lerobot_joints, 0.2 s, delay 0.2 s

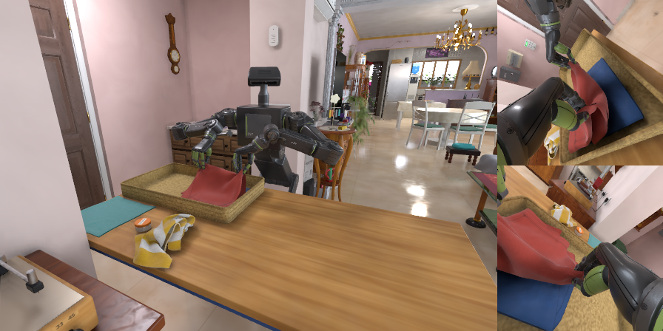R joints 73 42 -73 129 34 -93 78, 487 -104 928, 21 0 -98, 98 0 21, 2, tips 15 31 124, 22 48 125, 2 47 125, -13 47 122, -28 49 109. L joints 63 46 -54 113 87 -64 -36, 475 97 932, 31 -13 -94, 0 99 -14, 0, tips 17 -31 123, 21 -46 124, 5 -45 125, -12 -47 122, -28 -49 110. Torso joints 350. Base. Camera 1392 612 1295, -85 -44 -31, -45 89 -1
{"right_j1.pos": 72.9, "right_j2.pos": 42.4, "right_j3.pos": -72.9, "right_j4.pos": 129.4, "right_j5.pos": 33.9, "right_j6.pos": -93.0, "right_j7.pos": 77.8, "right_grip.pos": 2, "right_thumb_x.pos": 15.5, "right_thumb_y.pos": 30.6, "right_thumb_z.pos": 123.6, "right_index_x.pos": 21.9, "right_index_y.pos": 48.4, "right_index_z.pos": 125.1, "right_middle_x.pos": 2.3, "right_middle_y.pos": 47.0, "right_middle_z.pos": 125.0, "right_ring_x.pos": -12.9, "right_ring_y.pos": 47.3, "right_ring_z.pos": 121.5, "right_little_x.pos": -27.8, "right_little_y.pos": 49.3, "right_little_z.pos": 109.2, "left_j1.pos": 63.3, "left_j2.pos": 46.0, "left_j3.pos": -54.5, "left_j4.pos": 113.2, "left_j5.pos": 86.7, "left_j6.pos": -64.1, "left_j7.pos": -36.3, "left_grip.pos": 0, "left_thumb_x.pos": 17.0, "left_thumb_y.pos": -31.3, "left_thumb_z.pos": 123.4, "left_index_x.pos": 21.5, "left_index_y.pos": -46.2, "left_index_z.pos": 124.1, "left_middle_x.pos": 4.6, "left_middle_y.pos": -45.3, "left_middle_z.pos": 124.6, "left_ring_x.pos": -12.3, "left_ring_y.pos": -47.4, "left_ring_z.pos": 121.8, "left_little_x.pos": -27.6, "left_little_y.pos": -48.8, "left_little_z.pos": 109.6, "t1.pos": 349.8, "forward.pos": 0.0, "left.pos": 0.0, "turn_left.pos": 0.0}

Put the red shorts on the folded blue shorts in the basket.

{"right_j1.pos": 70.0, "right_j2.pos": 43.4, "right_j3.pos": -74.7, "right_j4.pos": 132.4, "right_j5.pos": 30.4, "right_j6.pos": -93.5, "right_j7.pos": 80.0, "right_grip.pos": 0, "right_thumb_x.pos": 18.3, "right_thumb_y.pos": 59.9, "right_thumb_z.pos": 111.5, "right_index_x.pos": 19.2, "right_index_y.pos": 30.8, "right_index_z.pos": 116.2, "right_middle_x.pos": 4.6, "right_middle_y.pos": 38.6, "right_middle_z.pos": 120.1, "right_ring_x.pos": -12.9, "right_ring_y.pos": 47.3, "right_ring_z.pos": 121.5, "right_little_x.pos": -27.7, "right_little_y.pos": 49.8, "right_little_z.pos": 109.2, "left_j1.pos": 60.7, "left_j2.pos": 47.3, "left_j3.pos": -55.5, "left_j4.pos": 116.8, "left_j5.pos": 83.7, "left_j6.pos": -62.9, "left_j7.pos": -34.3, "left_grip.pos": 0, "left_thumb_x.pos": 18.5, "left_thumb_y.pos": -58.3, "left_thumb_z.pos": 112.2, "left_index_x.pos": 19.2, "left_index_y.pos": -31.4, "left_index_z.pos": 116.6, "left_middle_x.pos": 5.0, "left_middle_y.pos": -38.2, "left_middle_z.pos": 120.4, "left_ring_x.pos": -12.2, "left_ring_y.pos": -47.5, "left_ring_z.pos": 121.7, "left_little_x.pos": -27.8, "left_little_y.pos": -49.2, "left_little_z.pos": 109.5, "t1.pos": 349.9, "forward.pos": -0.2, "left.pos": 0.1, "turn_left.pos": 0.0}
